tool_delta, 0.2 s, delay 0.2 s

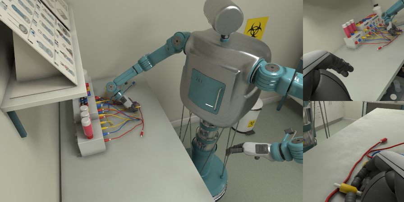R -103 979 1100, 58 79 21, 35 0 -94, 3, tips 18 33 106, 19 58 108, 6 44 74. L 367 727 538, -9 92 37, 98 15 -14, 96, tips 15 12 123, 21 -106 124, 4 -106 125. Base. Camera 978, 0 64 77, 100 0 0

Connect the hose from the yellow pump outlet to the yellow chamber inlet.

R505500493500500500497t501512495i502489494m500500496 L500500500 B500500500
